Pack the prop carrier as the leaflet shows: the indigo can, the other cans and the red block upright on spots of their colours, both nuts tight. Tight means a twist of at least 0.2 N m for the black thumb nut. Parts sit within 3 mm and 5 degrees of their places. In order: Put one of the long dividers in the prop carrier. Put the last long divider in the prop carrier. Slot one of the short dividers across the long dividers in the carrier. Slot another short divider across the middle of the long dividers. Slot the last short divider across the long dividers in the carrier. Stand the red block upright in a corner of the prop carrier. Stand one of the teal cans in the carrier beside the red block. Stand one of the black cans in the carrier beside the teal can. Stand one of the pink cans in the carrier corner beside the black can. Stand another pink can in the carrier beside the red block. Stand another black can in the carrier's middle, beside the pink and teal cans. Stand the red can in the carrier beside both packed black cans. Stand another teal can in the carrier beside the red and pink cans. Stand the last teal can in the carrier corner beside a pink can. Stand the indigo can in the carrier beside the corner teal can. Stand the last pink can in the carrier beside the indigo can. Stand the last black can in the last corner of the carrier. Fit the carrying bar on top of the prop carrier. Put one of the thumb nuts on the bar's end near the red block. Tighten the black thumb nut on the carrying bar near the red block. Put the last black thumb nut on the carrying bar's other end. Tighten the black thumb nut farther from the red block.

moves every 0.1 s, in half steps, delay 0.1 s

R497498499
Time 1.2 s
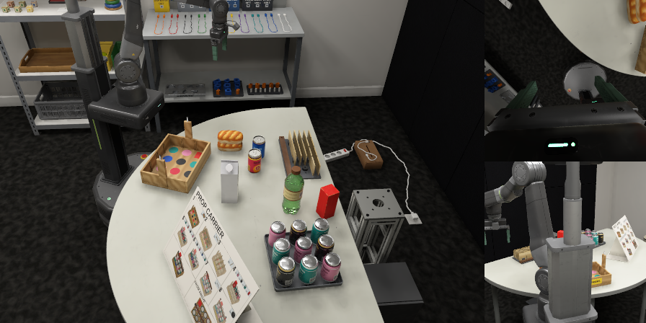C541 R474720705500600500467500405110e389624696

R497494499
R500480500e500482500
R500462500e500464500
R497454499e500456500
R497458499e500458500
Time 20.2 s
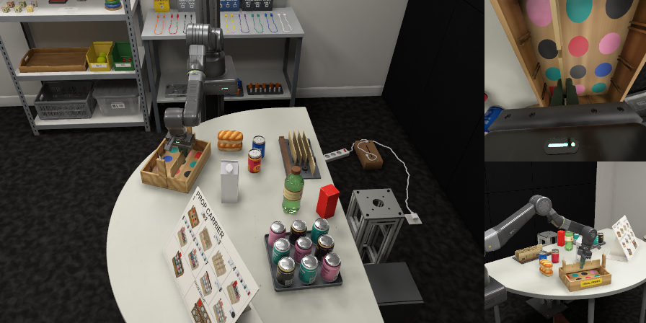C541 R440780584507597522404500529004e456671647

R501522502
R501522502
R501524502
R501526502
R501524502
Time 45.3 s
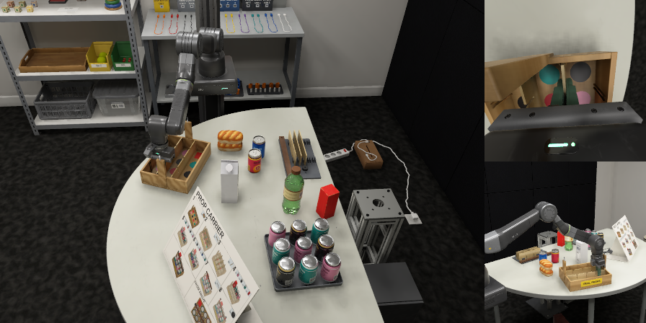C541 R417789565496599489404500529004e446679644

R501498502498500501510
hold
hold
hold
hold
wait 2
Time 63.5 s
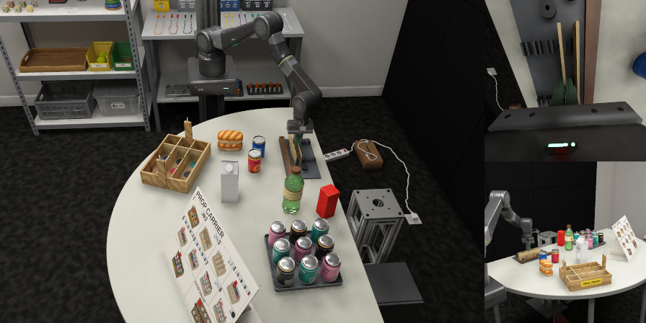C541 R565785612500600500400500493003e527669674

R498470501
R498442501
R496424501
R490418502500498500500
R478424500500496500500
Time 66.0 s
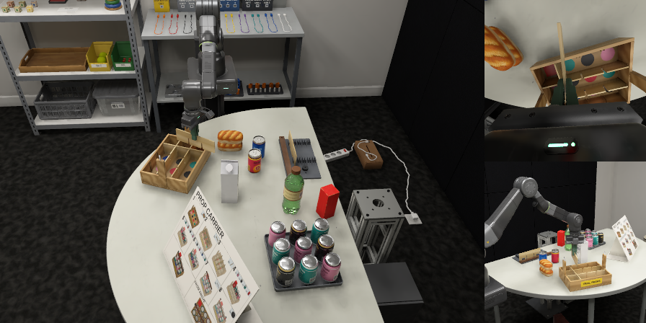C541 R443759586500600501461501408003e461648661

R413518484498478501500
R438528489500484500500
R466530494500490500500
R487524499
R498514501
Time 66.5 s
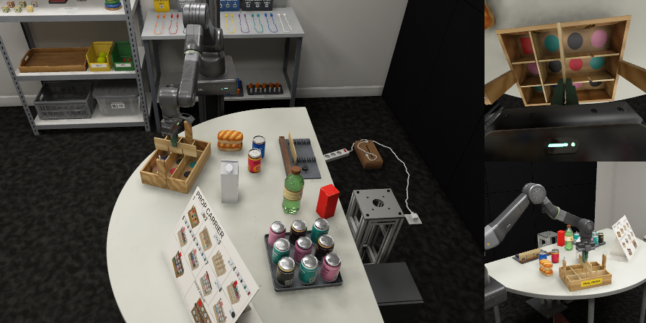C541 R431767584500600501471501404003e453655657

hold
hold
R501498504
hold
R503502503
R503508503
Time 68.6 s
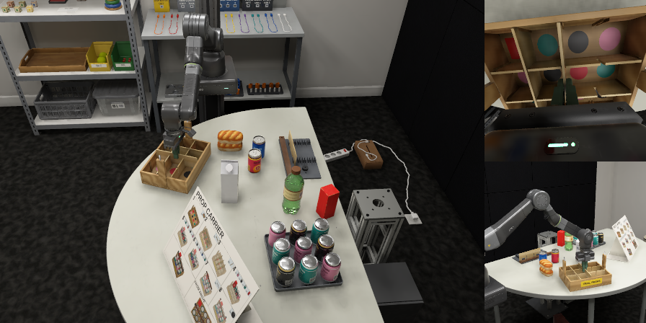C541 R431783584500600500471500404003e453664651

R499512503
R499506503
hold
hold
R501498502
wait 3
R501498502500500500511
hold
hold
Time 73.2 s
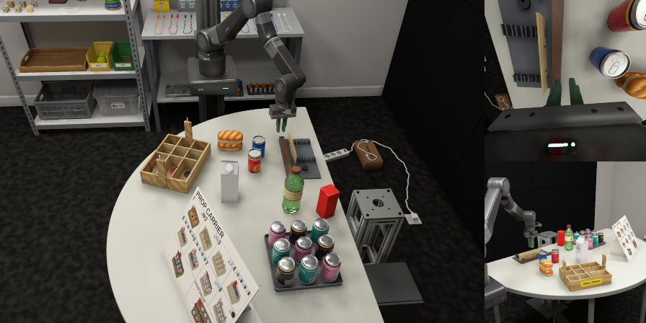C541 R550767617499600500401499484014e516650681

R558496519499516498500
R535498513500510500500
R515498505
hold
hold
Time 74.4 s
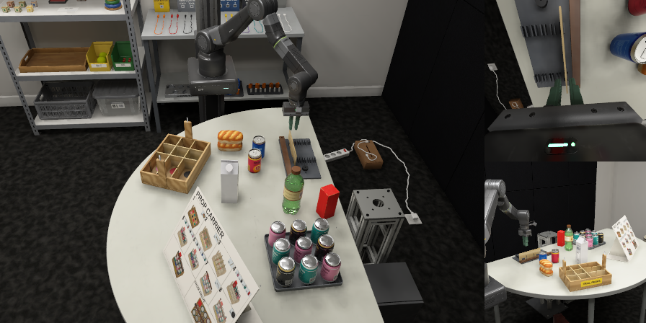C541 R559767620499600500400499493014e521652683

R498496501
hold
R499504496
R500514487
R499530475499502498500
R499544464
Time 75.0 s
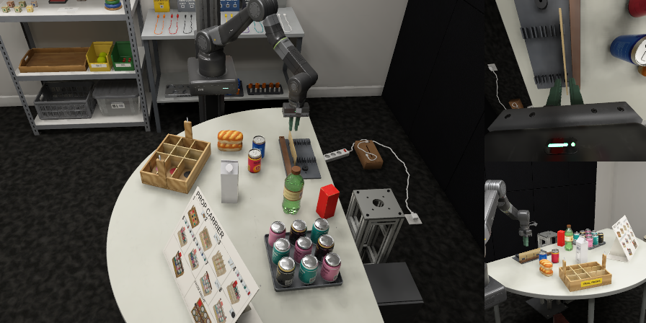C541 R560769618499600500400499493014e522656680

R500552466
R500552478
R499544492
R497532499
R498518501499500498486
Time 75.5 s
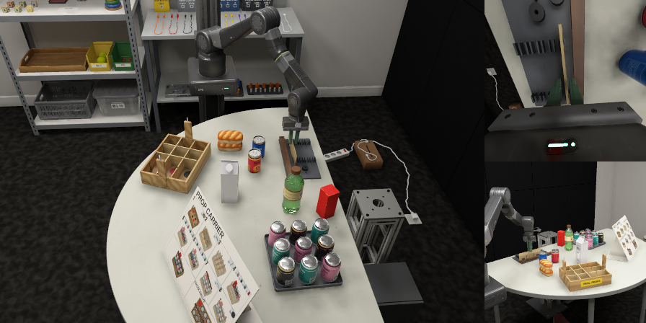C541 R560783611500600500400500494014e525666674

R498508501
hold
hold
hold
hold
R499484503
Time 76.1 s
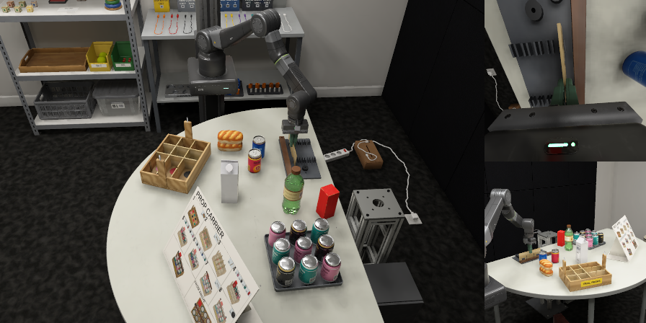C541 R560785611500600500400500494003e525666674

R499466503
R496438501
R491418499502498499500
R474408493502494499500
R452414486501488502500
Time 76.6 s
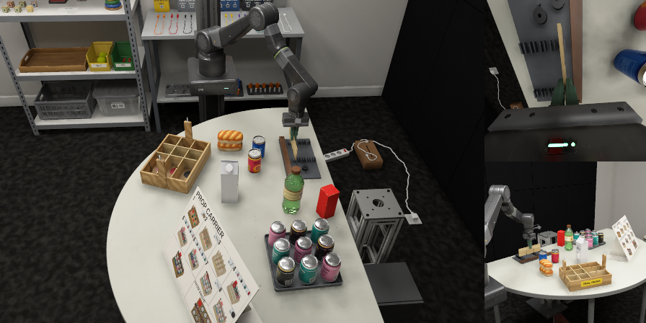C541 R557768610501600500400501492003e519657677

R423426478501480502500
R401440469500476500500
R386460464500472500500
R379476462500468500500
R375488462500468500500
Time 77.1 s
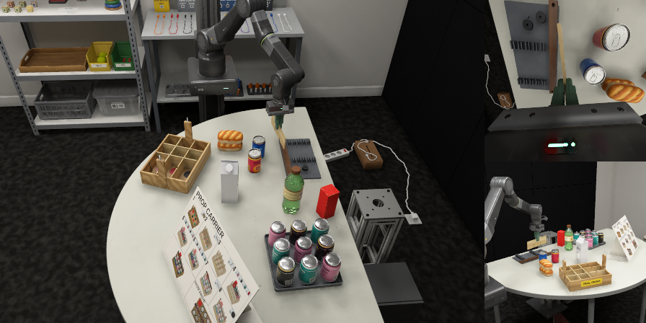C541 R531754602501600501405501468003e504646675

R375494462498468501500
R375500462498468501500
R376504461500468500500
R375506462501468502500
R375506462499468503500
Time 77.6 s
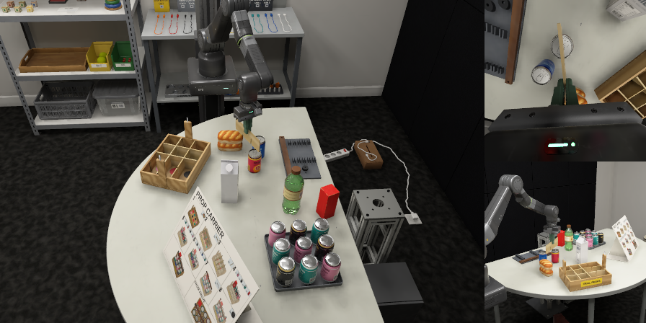C541 R500755592501600501417501444003e487646668

R377506463498468501500
R377506463498468501500
R376506461500468500500
R376506461500468500500
R376506461498468501500
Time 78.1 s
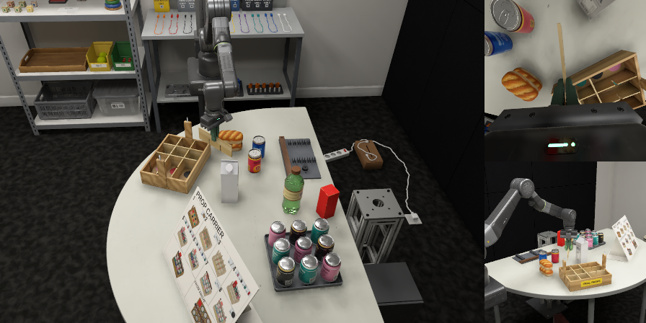C541 R467757581501600501438501421003e470651659

R377506463498468501500
R377506463500468500500
R384510464500470500500
R406522471499476503500
R430532479499482503500
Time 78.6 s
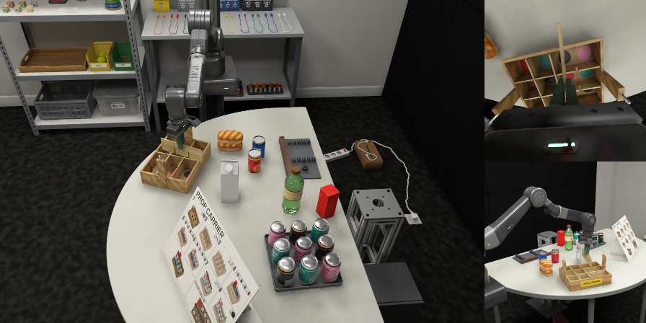C541 R432761570501600501465501406003e454663651

R462532489498488501500
R483528496
R496514501
R501504502
hold
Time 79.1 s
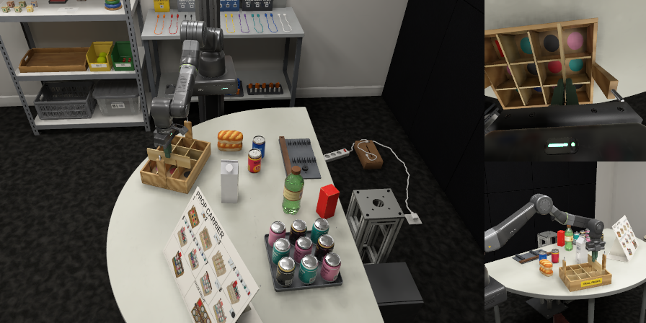C541 R426767568500600500470501404003e450669648

hold
hold
hold
R503498503
R505498502
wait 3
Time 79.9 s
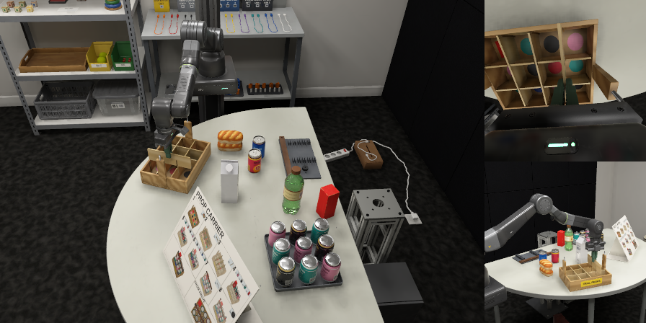C541 R427767568500600500470500405003e451669648

R501502502
R501506502
R501508502
R501510502
R501510504
R501510504
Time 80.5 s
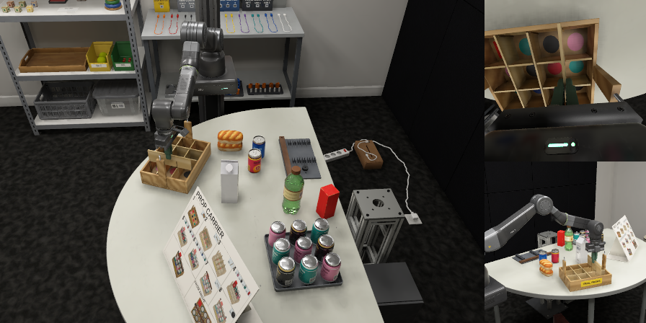C541 R427769568500600500470500405003e451670648

R503510501
R503512501
R501516502
R501518504
R501522504500500500500
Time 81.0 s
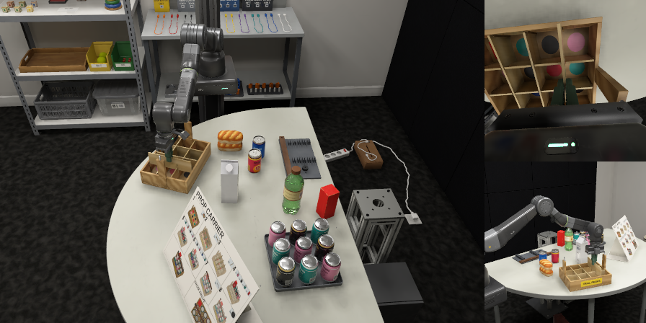C541 R427774568500600500471500404003e451672647

R501524504
R501526502
R501528502
R501528502
R501524504
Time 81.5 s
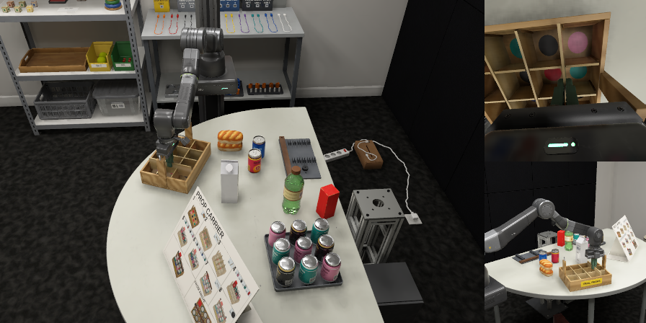C541 R427781568500600500471500404003e450677645

R501518504
R501512502
hold
R501504504
hold
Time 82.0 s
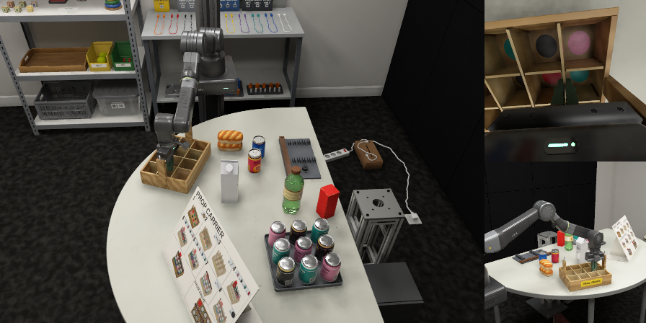C541 R427784568500600500471500404003e450678644

hold
R501498502
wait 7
R501498502500500500511
hold
hold
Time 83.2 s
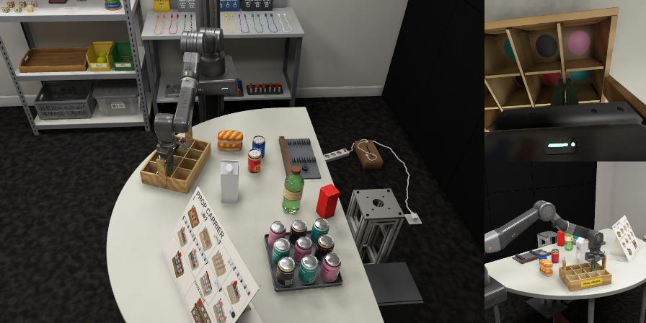C541 R427784568500600500471500404014e450678644

hold
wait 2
R501488502
R501472504
R500446506
R499426513500500500503
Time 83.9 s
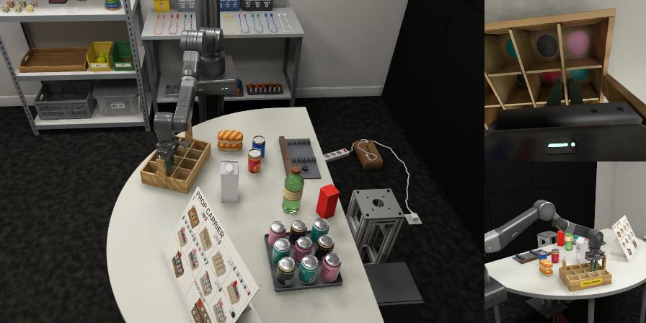C541 R427778568500600500471500404014e450674646

R489412534500504500500
R481410558500506500509
R473418581500508500500
R468428596501510502505
R465438605503512501500
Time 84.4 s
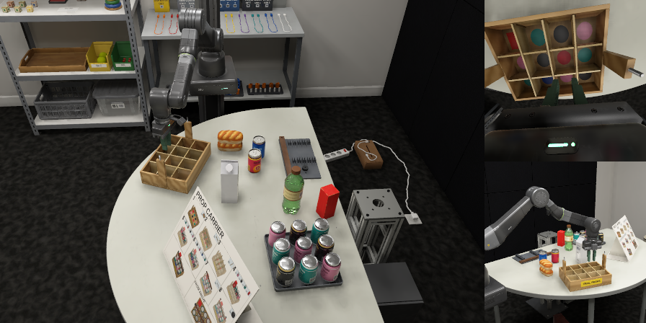C541 R421756585500600500465500406028e448650660

R462446610502512499506
R461450613500512500500
R462452615500514500506
R462452615502514499500
R461454613503512501505
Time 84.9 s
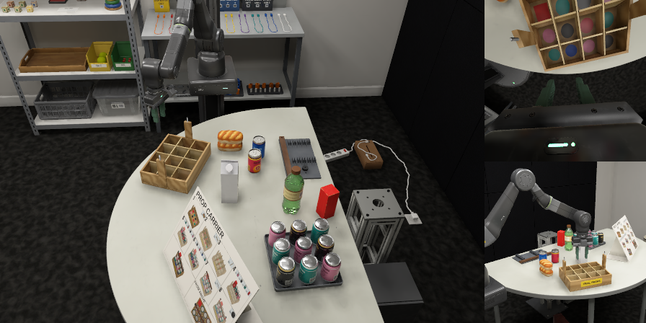C541 R410743615500600500454500411040e444630683

R461454613503512501500
R461452613500512500506
R461452613500512500500
R462454615503512501506
R462454615503512501500
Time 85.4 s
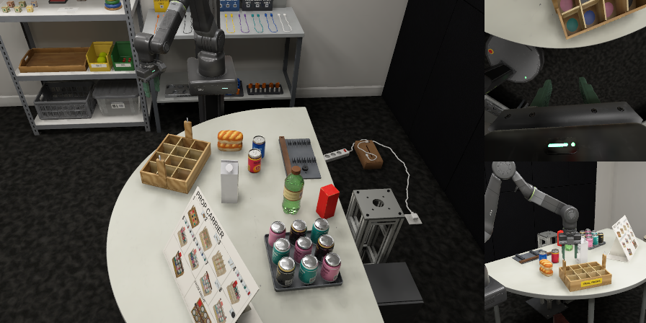C541 R400732642500600499445500417057e444618706

R461452613502512499506
R459452614502512499500
R459454614503512501505
R461454613501514502500
R462452608500512500505
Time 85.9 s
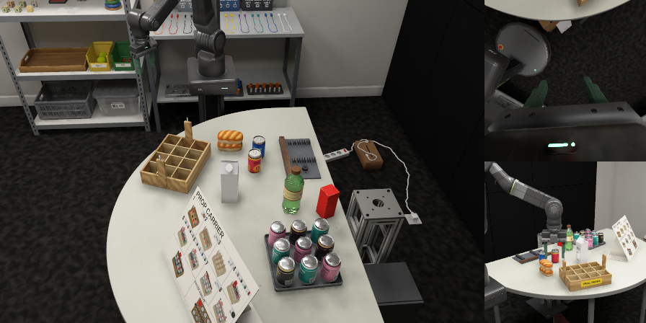C541 R389719673500600500436500423068e448611728

R464458599502510499500
R470464584503510501500
R479474559503508501500
R488484537
R493492515
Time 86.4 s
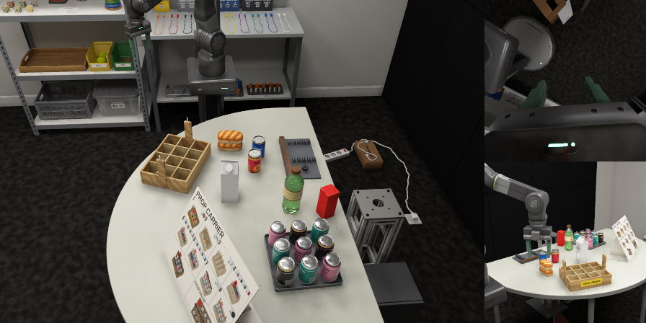C541 R382710695500600500429500429073e453610738

hold
hold
hold
hold
hold
R502500499
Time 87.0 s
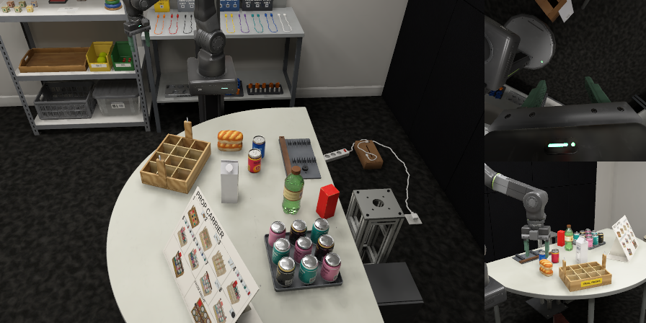C541 R381709696500600500429500429073e453610738

hold
R502500499
R502500499
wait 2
B500497502
B500487507
B499474513
B499461519
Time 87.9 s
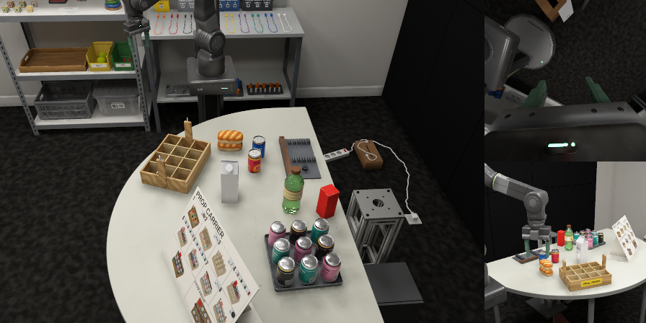C541 R378709694500600500431500428073e448610737

B499450525
B499443529
B499439531
B499439532
B499441530
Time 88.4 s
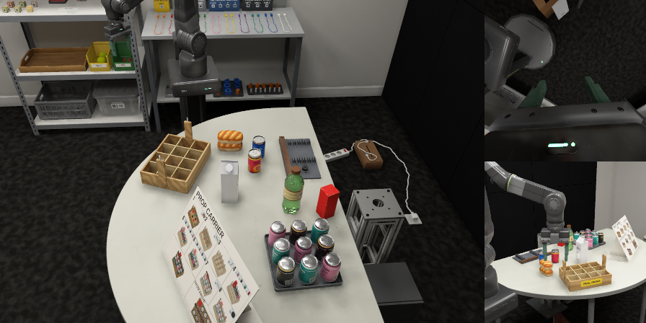C541 R354710681500600500439500421073e420610731

B499447527
B500457522
B500469517
B499481510
B500493504
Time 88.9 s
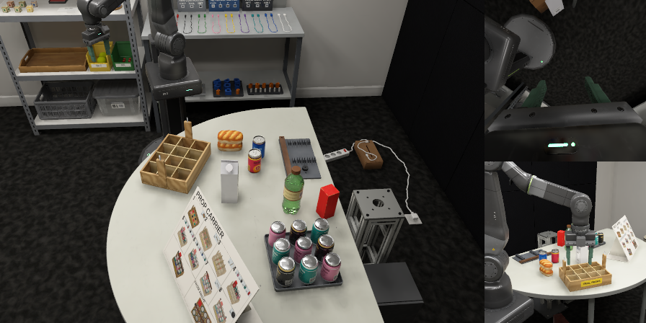C541 R339710670500600501445501417073e402610726

B502496502
B504493504
B506486507
B509481510
B511476513
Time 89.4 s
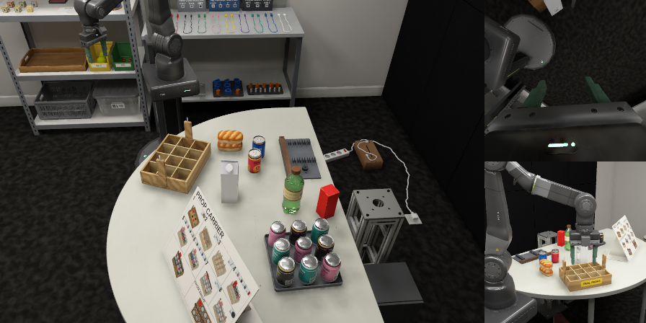C541 R337709666500600500446500416073e397610721

B513472515
B515467518
B518463520
B520459522
B522455524
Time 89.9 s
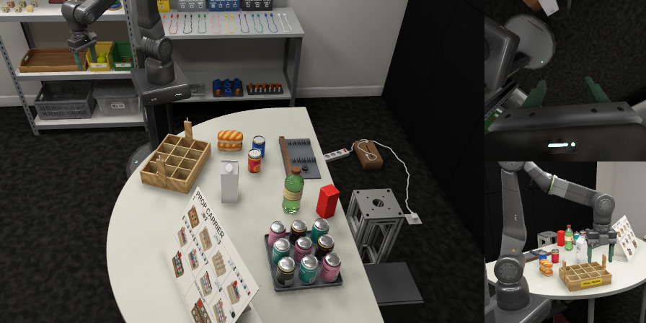C541 R328709646500600500453500412073e385610706

B523451527
B525448529
B527446530
B528443531
B529440533
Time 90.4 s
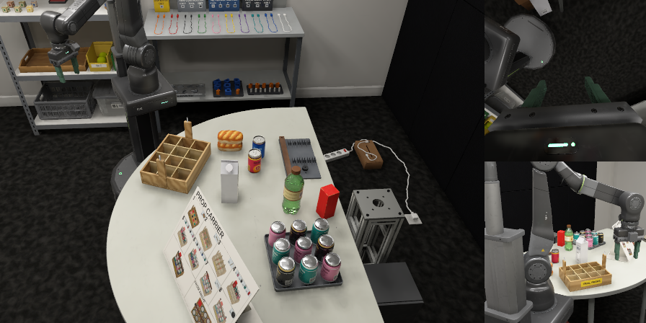C541 R318710615500600500463500407073e368610681

B531438534
B532437535
B532435536
B532434536
B532434536
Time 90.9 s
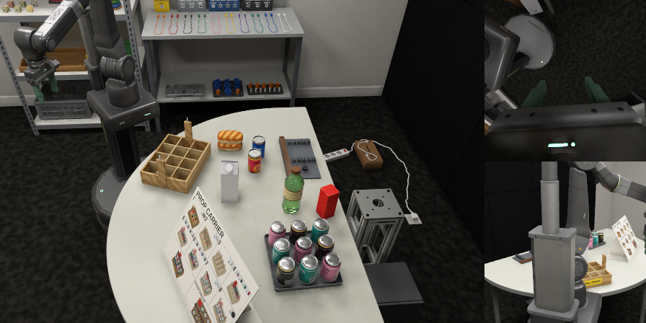C541 R311710580500600500474500403073e351610648

B533434536
B533434536
B533434536
B532435536
B531437535
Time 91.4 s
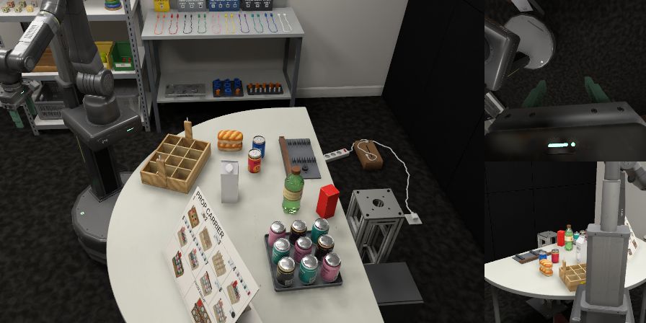C541 R308710535500600500489500401073e338610612

B530439534
B529441533
B528443531
B527445530
B525448528
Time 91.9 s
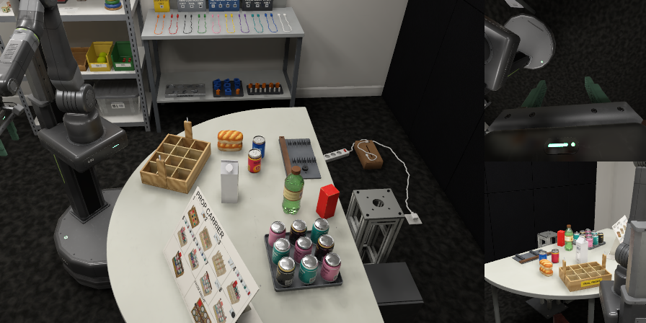C541 R311710499500600500501500400073e331610580

B523452526
B521456524
B520459522
B518463520
B515468518
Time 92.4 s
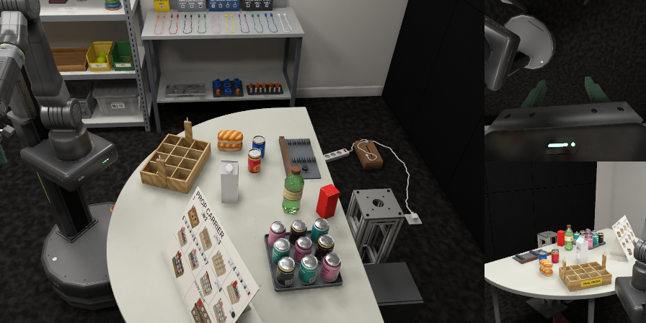C541 R315710472500600500510501401073e328610555

B513473515
B511477512
B509482510
B506487508
B503492505
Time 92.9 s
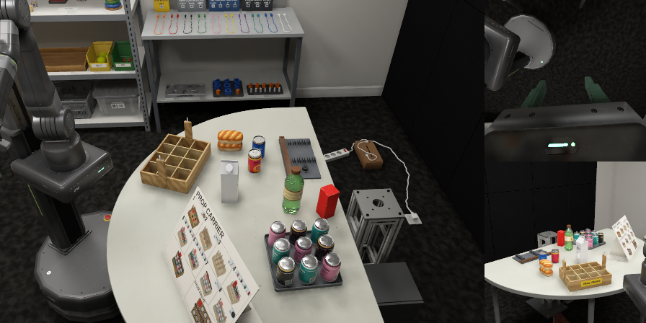C541 R319710460500600501515501401073e328610543

hold
hold
hold
hold
hold
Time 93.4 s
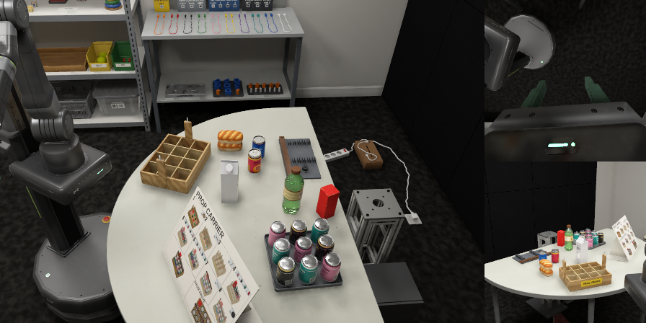C541 R319710459500600500515500401073e328610542

B502499501
B509497504
B519494509
B529491513
B538488517
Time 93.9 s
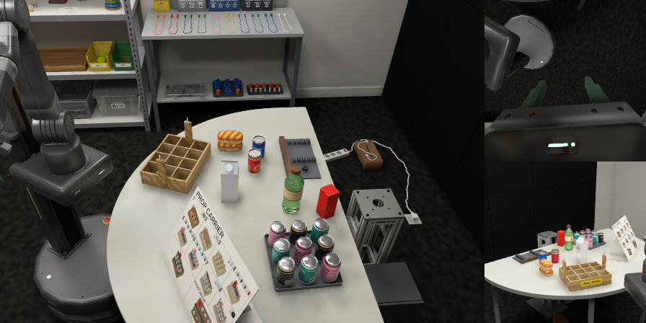C541 R326709454500600500517500402073e334610536

B546486521
B553484524
B558483526
B562482528
B564481529
